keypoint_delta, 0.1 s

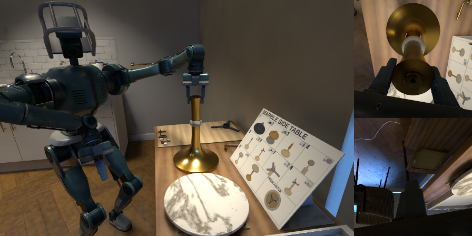R -279 437 586, 35 82 -46, 80 0 60, 0. L 76 239 856, 0 100 -1, 99 0 -11, 52. Base. Camera 559, -1 35 94, 100 4 0

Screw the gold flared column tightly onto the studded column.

R500500500 L499500501481500476521500529 B500500500
